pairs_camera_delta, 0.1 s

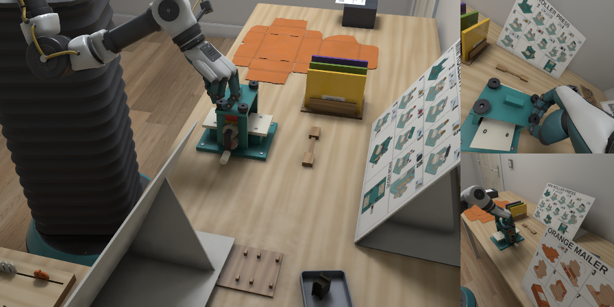R -21 -119 1109, 2 78 62, 85 31 -42, 15, tips 16 32 124, 23 62 125, 6 62 124, -10 43 56, -22 41 51. Base. Camera 720, -1 -79 -61

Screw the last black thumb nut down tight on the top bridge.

position x=+0 y=+1 z=-2 rotation rx=-0.2 ry=+21.1 rz=+16.8 grip=-15 thumb thumb_x=+0 thumb_y=+18 thumb_z=-6 index index_x=-2 index_y=-8 index_z=-2 middle middle_x=+0 middle_y=-8 middle_z=-3 ring ring_x=+0 ring_y=+0 ring_z=+0 little little_x=+0 little_y=+0 little_z=+0 | base forward=+0 left=+0 turn_left=+0.0
